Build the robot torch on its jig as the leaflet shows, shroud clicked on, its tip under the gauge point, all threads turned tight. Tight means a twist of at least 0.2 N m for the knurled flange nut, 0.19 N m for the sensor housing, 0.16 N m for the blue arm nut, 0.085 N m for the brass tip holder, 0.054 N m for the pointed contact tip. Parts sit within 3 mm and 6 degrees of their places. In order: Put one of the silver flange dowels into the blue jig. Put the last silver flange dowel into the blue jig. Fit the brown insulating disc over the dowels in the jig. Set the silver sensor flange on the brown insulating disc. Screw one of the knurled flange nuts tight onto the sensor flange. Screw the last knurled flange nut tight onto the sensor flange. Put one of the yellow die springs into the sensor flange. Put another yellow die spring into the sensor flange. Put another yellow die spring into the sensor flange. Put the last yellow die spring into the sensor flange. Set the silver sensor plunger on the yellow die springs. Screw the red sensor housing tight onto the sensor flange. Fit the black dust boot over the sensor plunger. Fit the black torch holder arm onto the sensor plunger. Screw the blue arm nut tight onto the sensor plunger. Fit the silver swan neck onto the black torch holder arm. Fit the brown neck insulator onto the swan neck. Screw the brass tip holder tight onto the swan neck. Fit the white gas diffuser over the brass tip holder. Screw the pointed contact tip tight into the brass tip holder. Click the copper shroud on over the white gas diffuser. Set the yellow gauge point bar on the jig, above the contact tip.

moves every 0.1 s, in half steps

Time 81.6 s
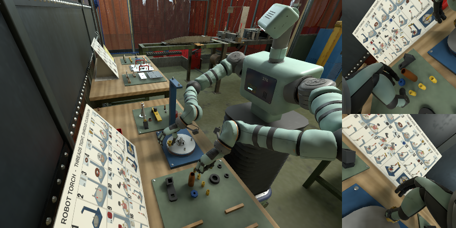C533 R496637396480598495405480475042t515509605i520563605m506563605e537599479 L537633353500600500587500550012t514478590i514444591m505463562e609562318

R471498513t500510500
R477498525t496511500
R488496534t493509499
R502496535t491504499
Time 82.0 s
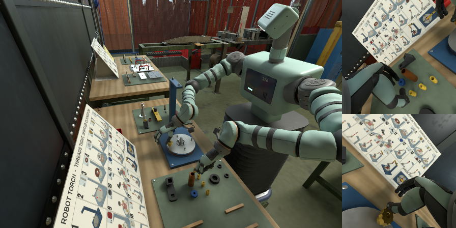C533 R492637400480598495405479475027t518524604i520563605m506563605e536598482 L537634353500600500587500550012t514478590i514444591m505463562e609562318

R516498531t490498500
R524500517t492494501e499504514
R530500504t494491501
R526498490t499492501
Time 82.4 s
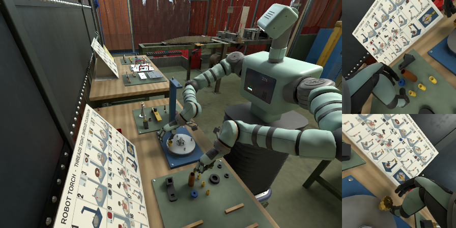C533 R497637402480598495406479475032t508519604i520563605m506563605e536600486 L537633353500600500587500550012t514478590i514444591m505463562e609562318

R520498482t502493500
R509496479t504495500
R499496476t506497500
R487496479t507500501
